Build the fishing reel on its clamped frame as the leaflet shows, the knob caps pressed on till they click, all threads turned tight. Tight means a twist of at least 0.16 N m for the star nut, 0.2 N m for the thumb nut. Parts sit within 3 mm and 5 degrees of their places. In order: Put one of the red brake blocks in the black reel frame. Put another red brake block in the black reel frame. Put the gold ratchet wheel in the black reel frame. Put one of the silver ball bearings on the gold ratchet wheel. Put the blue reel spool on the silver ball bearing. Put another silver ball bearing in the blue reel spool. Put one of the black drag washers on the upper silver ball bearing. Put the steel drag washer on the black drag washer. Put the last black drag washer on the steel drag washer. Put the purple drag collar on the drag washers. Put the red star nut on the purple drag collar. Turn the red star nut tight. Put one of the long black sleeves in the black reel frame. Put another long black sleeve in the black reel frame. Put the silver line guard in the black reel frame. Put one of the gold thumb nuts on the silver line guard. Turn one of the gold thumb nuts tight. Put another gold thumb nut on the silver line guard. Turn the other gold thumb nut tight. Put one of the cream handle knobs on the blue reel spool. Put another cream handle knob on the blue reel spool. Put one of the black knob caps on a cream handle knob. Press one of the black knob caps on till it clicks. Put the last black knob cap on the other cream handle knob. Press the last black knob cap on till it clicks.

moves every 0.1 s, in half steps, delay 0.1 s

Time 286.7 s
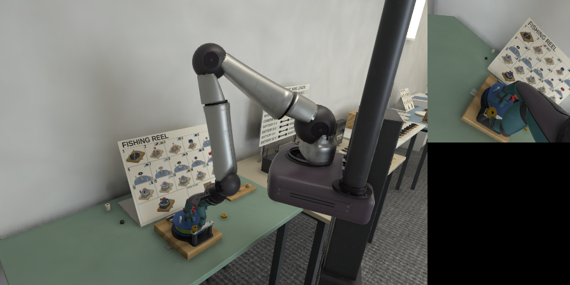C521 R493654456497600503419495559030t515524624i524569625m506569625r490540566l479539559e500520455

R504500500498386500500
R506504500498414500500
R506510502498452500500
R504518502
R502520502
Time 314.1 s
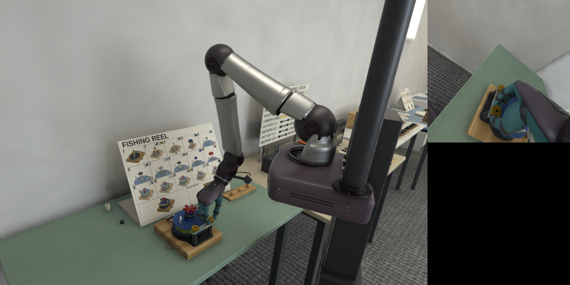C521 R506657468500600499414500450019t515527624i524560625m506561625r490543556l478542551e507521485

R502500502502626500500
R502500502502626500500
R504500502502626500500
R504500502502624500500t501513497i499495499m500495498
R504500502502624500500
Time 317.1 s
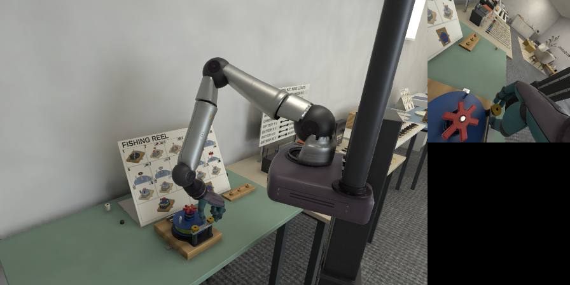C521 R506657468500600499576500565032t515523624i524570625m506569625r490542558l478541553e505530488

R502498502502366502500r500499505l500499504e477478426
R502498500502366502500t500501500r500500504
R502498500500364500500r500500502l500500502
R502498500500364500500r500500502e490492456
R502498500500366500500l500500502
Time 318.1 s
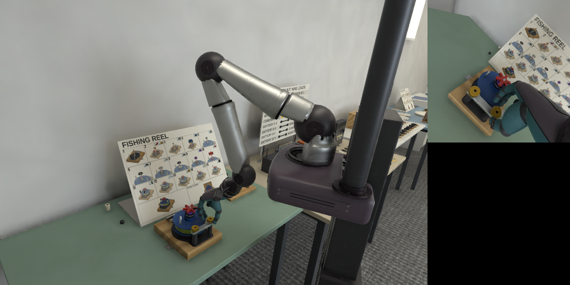C521 R505657468500600500413500549031t515524624i524570626m507570626r490540566l479539560e501526475

R506498500498372500500
R506498500498372502500
R506498502500374502500
R506498502500374502500e520476512
R506500504500374500500t499502500e500484482
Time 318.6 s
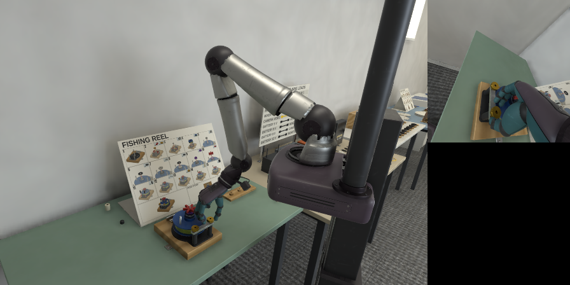C521 R505657467499600500410499457032t516523624i524570626m507570626r490540566l479539560e507522486

R506500504500370498500
R506500504502368498500t499502500
R506498502502366498500
R506498502498390498500
R506498504492432498500t500499500
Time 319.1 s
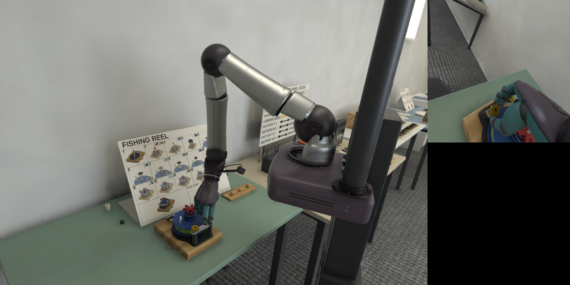C521 R506657468499600500494500400030t515525624i524570626m507570626r490540566l479539560e503521474

R506500506490472498500
hold
hold
hold
hold
R504498500t500506500i500493500m500494500
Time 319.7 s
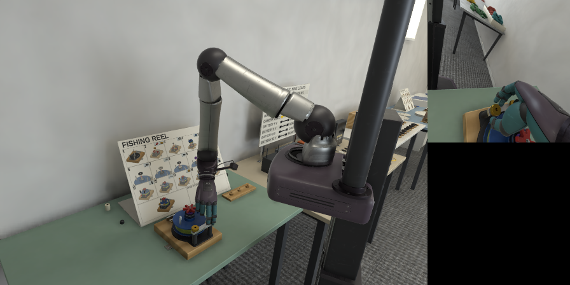C521 R506657468501600495506495400031t515524625i524570626m507570626r490540566l479539560e502523474

R506498500
Rt500505500i500493500m500494500
R506500500500502500500t501500500i500495500m500494500
Rt501504499i499496499m500498499
R504500502500508500500t502510498i499495498m500497498r500501498l500501498
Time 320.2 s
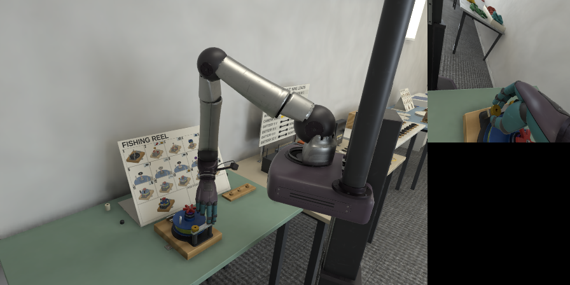C521 R506657468501600495505495400021t514527625i524562626m507563626r490540566l479539560e502523474

R504500502500546500500t502515496i499494498m499495497r500500497l501500497
R504500500500588500500i499494498r500500497l501500497
R504498500500618502500t502514496i498493498m500493498r500500497l501500497e539488580
R504498500500628502500r500500497
R502498500500628502500m500494498r500500497l500500498e529504560
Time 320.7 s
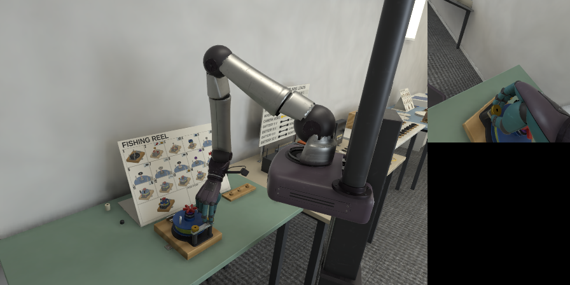C521 R507657468497600496446495416019t513529624i524562626m507563626r490540561l479539555e508521486

R502498498500626500500i499493498r500500497l500500498
R502498498500622500500
R502500500500620500500r500501497l500501498
R502500500502620500500
R502500500502620500500
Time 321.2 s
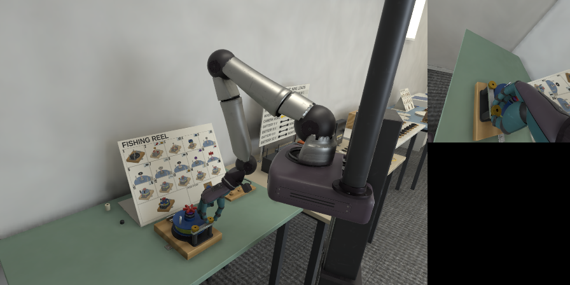C521 R506657468496600498401495486018t513529624i524561626m506562625r491540558l479540553e509524492

R502500500502622500500t504514497r499501499l500501499
R502500502502624500500
R504498500504626500500
R504498500502628500500t504514496r500502499l500501499
R504500500502630500500
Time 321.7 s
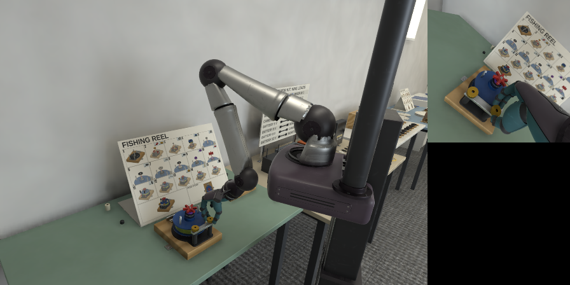C521 R506657468496600503430496572019t514528625i524561626m506562625r490542556l478541551e503532486

R502500500500632500500e502524520
R502500500500634498500
R502500500500634498500
R502500500500634498500
R502500500500634498500e525532558
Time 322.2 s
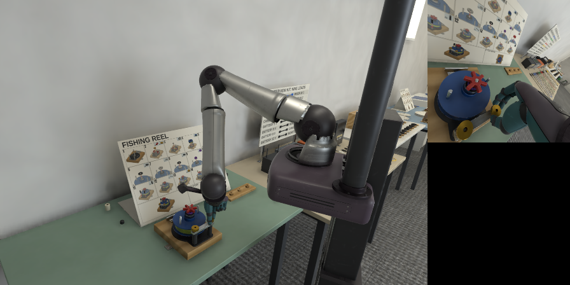C521 R507657468501600504533495594018t515528624i524561626m506562625r490543556l478542551e504538492

R502500500500634500500
R502500500500634500500
R502500502500632500500
R502500502498632500500e565530585
R502500502498616500500
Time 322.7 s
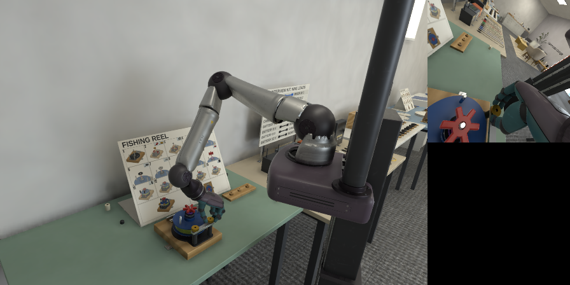C521 R507658468504600502598495521018t515528624i524562626m506562625r490543556l478542551e514544507

R502498502498576500500
hold
hold
hold
Rt502512497i499494498m500496498
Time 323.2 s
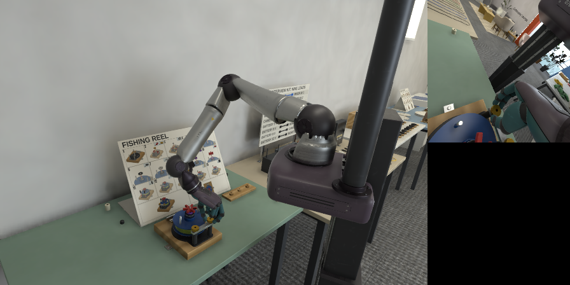C521 R507657468505600499599495488018t514528624i524562626m506562625r490543556l478542551e520546514

R502500502500492500500t501505499i499498499m500498499
R502500500500456500500t500499500i500501500m500501500
R502500500500412500500t500497500i500503500m500503500
R502500500502382500500t500496500i500505500m500505500
R502498498502370500500t500495500i500507500m500506500r500498504l500498503
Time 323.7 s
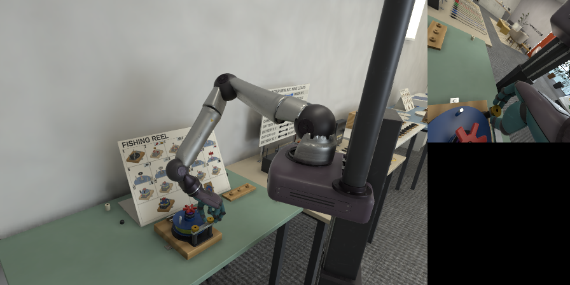C521 R507658468505600500598495521024t514525625i524564626m506564625r490543556l478542551e516545510

R502498498502368500500t501498500i500505500r500499504
R502498498500366500500t501500500m500502500r500498507l501498506e459472428
R502498500500366500500t500502500l501500504
R504498500500368500500r500500503l500500502e475470442
R504498500500368502500t500501500r500500502l500500502
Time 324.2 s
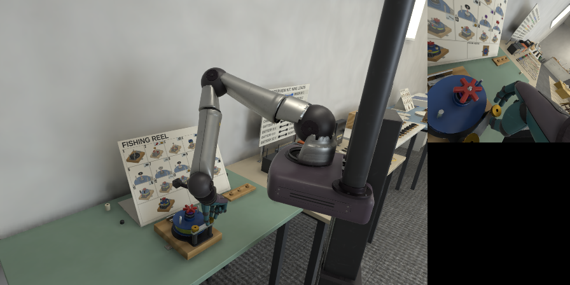C521 R506658468502600504524495597031t515524625i524570626m506569625r490541563l478540557e504538491

R504498498500368502500r500500502e486476460
R504498498500368502500
R504498500500368500500r500500501l500500501
R504498500500370500500e506480498
R504498500500372500500
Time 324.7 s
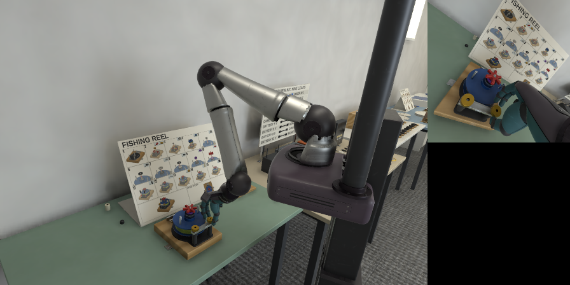C521 R506658468497600504430495571031t515524625i524570626m506569625r490541565l478539559e502532485

R506498500498376502500l501500501
R506498500498378502500
R506498500498380500500
R506498502500380500500
R506500504500380500500
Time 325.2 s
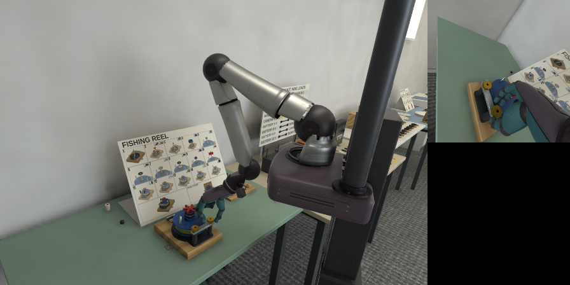C521 R506657467495600499401495486031t515524625i524570626m506569625r490541566l479539560e507526489

R504500506500380500500e514470498
R504500508500378500500e498478476
R504500506500374500500e481488454
R502500506500370498500
R502500506500368498500
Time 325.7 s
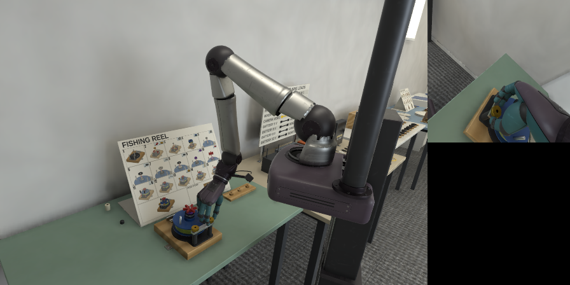C521 R507657467497600495455495411031t515524625i524570626m506569625r490541566l479539560e506521484

R502500506502384498500
R502500504502426498500
hold
hold
hold
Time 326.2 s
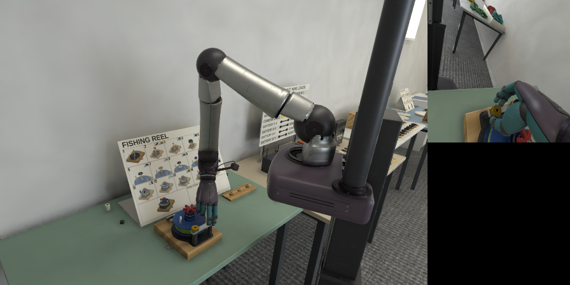C521 R507657468500600496506496400031t515524625i524570626m506569625r490541566l479539560e502523474

hold
Rt500506500i500494500m500495500
hold
Rt500506500i500494500m500495500
Rt500500499i500494500m500495500
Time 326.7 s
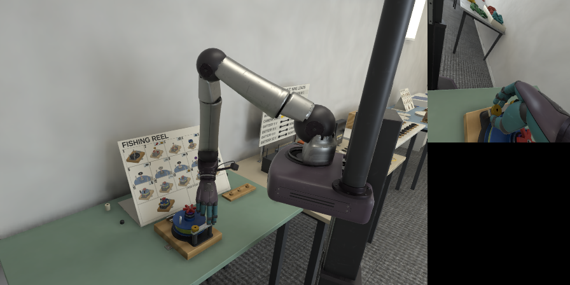C521 R507658468500600496506496400021t515528625i524564626m506565626r490541566l479539560e502523474

Rt500502500i499498500m500499500
R502500500500508500500t500507499i499497499m500498499l500500499
R502500502500546500500t501513497i499496498m500496498r500500497l500500497
R502500500500590500500t501515496i499494498m500494498
R502498500498620502500m500494498r500500497l501500497
R502498500498628502500t502514496i499493498r500500497e541494580
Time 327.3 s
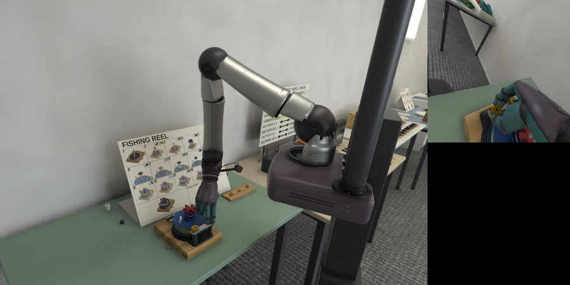C521 R507658468500600496481496402019t514530625i524563625m506564625r490541563l479540557e504522479

R502498500500626502500l500500498
R500498498500624500500r500500497l500500498
R500498498500624500500e494526516
R500498500500624500500i499495498r500501497l500501498
R502500500502622500500
